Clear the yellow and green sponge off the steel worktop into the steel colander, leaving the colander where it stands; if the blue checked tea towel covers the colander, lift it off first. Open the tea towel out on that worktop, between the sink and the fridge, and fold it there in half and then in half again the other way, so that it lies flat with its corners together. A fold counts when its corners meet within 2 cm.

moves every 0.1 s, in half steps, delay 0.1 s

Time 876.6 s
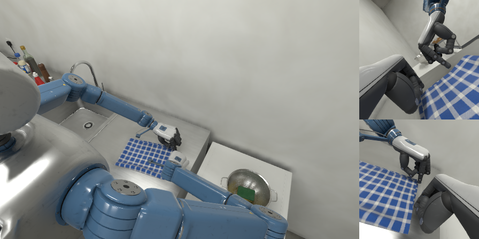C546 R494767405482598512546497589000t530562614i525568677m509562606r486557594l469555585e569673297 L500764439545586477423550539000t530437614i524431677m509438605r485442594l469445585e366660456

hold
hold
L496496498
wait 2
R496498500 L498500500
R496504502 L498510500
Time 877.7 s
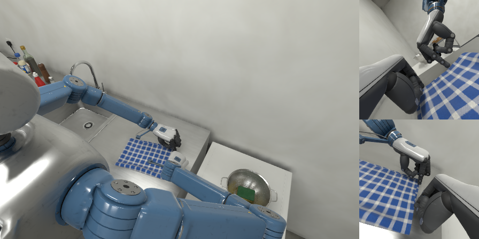C546 R493769405482598512546497589000t530562614i525568677m509562606r486557594l469555585e568674298 L500768438545586477423550539000t530437614i524431677m509438605r485442594l469445585e367663455

R496506500
R496506498
R498506498 Li500501500
R498504498i499500500
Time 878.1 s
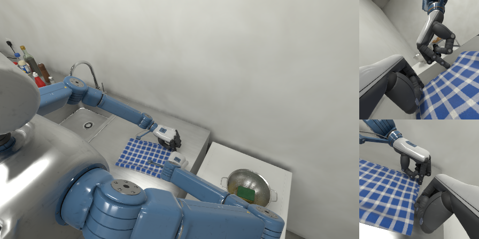C546 R493771406482598512546497589000t530562614i525568677m509562606r486557594l469555585e568675298 L500769438545586477423550539000t530437614i524431677m509438605r485442594l469445585e367664454

Ri500499500
R496502496i499500500
R496502494i499501500
R496502492i499502501
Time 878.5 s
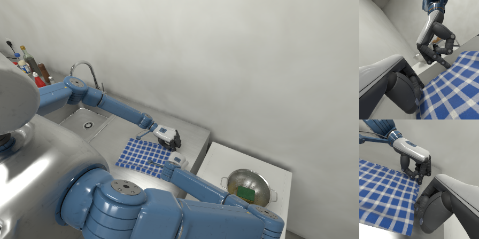C546 R493771406482598512546497589000t530562614i525566676m509562606r486557594l469555585e568675298 L500769438545586477423550539000t530437614i525433677m509438605r485442594l469445585e367664454

R496502492
R496502492
R498504492 Li500499500
R498504494i500499500
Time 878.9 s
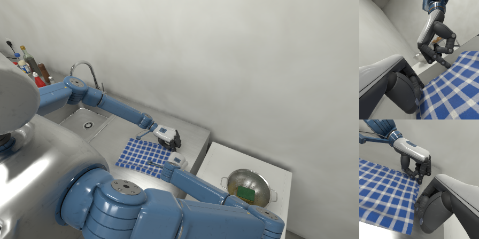C546 R493771405482598512546497589000t530562614i524569677m509562606r486557594l469555585e568675297 L500769438545586477423550539000t530437614i525433677m509438605r485442594l469445585e367664454

R498502494
R498496494 Li499497501
R500486496 Li499496501
R500478498
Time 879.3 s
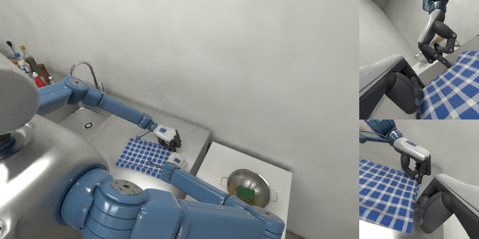C546 R493771404482598512546497589000t530562614i525567677m509562606r486557594l469555585e568675297 L500769438545586477423550539000t530438614i525434676m509438605r485442594l469445585e367664454

R500478498 L498496500
R498486498 L498488498i499496501
Re502494510 L500478498i499495502
L500472498i499496501
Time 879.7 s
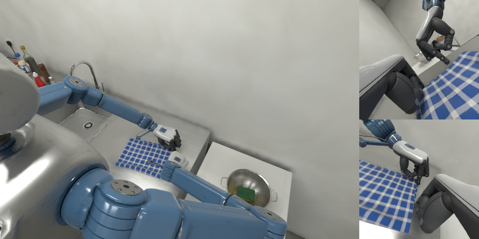C546 R493767404482598512546497589000t530562614i525567676m509562606r486557594l469555585e569673297 L500768438545586477423550539000t530438614i525433676m509438605r485442594l469445585e366662455

L500474498i500499500
L498484498
Li500503499
Li500501500
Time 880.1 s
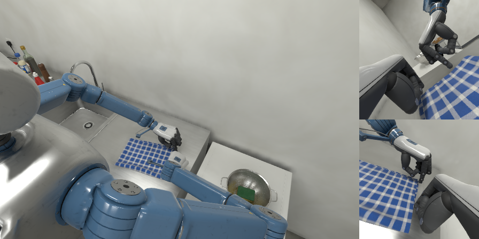C546 R493767404482598512546497589000t530562614i525567676m509562606r486557594l469555585e569673297 L501764438545587477423550539000t530437614i524431677m509438605r485442594l469445585e366660456

hold
hold
R498502502 L496506498
R498506504 L496516498
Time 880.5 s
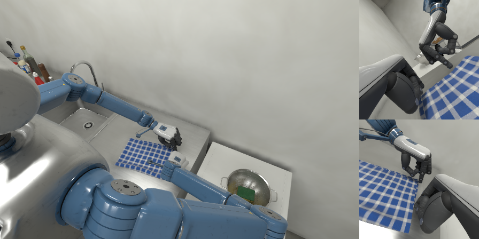C546 R493767404482598512546497589000t530562614i525567676m509562606r486557594l469555585e569673297 L501764438545586477423550539000t530437614i524432677m509438605r485442594l469445585e366660456

R498508506 L496520498
R498506506 L496516498
R498506504 L496512498
R498506502 L498508498
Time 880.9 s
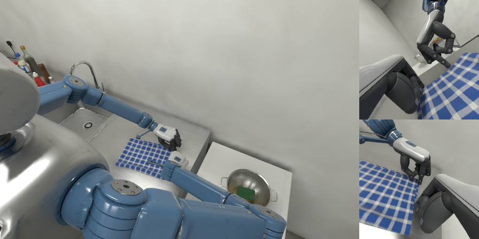C546 R494769406482598512546498589000t530562614i525567676m509562606r486557594l469555585e568674298 L500768438545586477423550539000t530437614i524432677m509438605r485442594l469445585e367663455

R498506502 L498502498
R496506500
R496506498
R498506498
